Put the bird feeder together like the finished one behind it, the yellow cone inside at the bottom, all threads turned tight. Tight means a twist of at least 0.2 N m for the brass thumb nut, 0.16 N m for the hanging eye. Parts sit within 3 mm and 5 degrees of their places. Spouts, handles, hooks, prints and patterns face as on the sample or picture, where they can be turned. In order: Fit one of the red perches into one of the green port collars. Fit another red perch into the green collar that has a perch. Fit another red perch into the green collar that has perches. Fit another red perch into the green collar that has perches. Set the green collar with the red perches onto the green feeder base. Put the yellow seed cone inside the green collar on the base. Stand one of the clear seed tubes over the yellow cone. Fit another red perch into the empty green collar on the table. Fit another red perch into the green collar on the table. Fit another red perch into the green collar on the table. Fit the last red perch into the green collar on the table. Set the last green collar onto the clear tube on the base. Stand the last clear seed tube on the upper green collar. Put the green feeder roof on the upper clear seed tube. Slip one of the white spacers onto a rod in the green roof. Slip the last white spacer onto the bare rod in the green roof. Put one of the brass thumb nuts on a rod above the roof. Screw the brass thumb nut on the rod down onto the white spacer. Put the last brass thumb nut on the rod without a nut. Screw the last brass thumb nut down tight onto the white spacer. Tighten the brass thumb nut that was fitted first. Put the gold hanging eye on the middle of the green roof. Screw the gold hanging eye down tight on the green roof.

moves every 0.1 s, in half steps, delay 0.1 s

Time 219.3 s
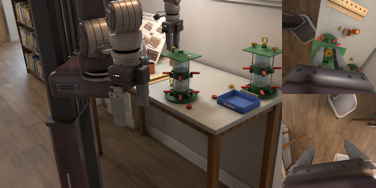C524 R489590422500600500549500587094e471483466 L531612618500600500569500573035e511490598

L499498498500386500500
L500498500500386500500
L500498500499388498500
L500498500500388500500
L500498500500388500500
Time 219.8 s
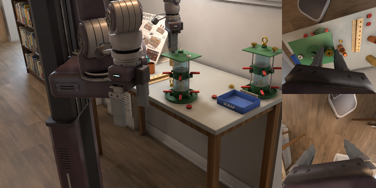C524 R490590422500600500549500587094e471483466 L531612617500600500472500596035e511490598

L500500500500388500500
L499500498500386500500
L499500498500386500500
L498498501500388500500
L498498501500388500500
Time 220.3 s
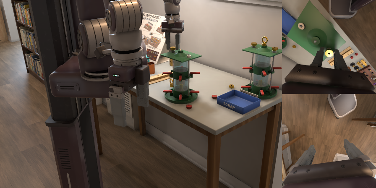C524 R490590422500600500549500587094e471483466 L531612617500600500403500524035e511490598

Re500502500 L499500498500388500500e504496505
L499500498500388500500
L500498500502386499500
L500500500502386499500
L500498500499388498500
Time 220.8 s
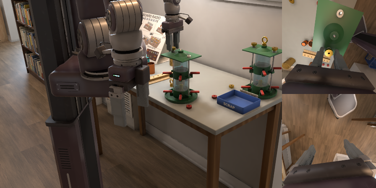C524 R490590422500600500549500587094e471483466 L531612618500600500424500436035e511490599

L500498500499388498500
L500498500500388500500
L500500500500394500500
L500500500500404500500
L500498500500430500500
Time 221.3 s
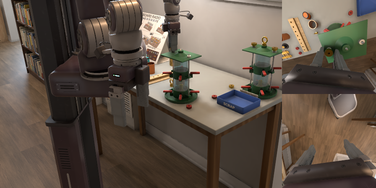C524 R490590422500600500549500587094e471483466 L531612618500600500524500403035e511490599

L499498498500468500500
hold
hold
L498498501500500500478
L498500501
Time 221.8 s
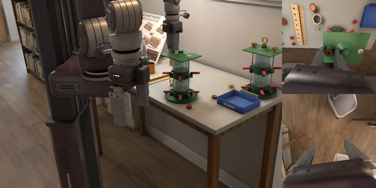C524 R490590422500600500549500587094e471483466 L531612617500600500545500411035e511490599

hold
hold
L500500500500520500500
L500500500500552500500
L500500500500582500500
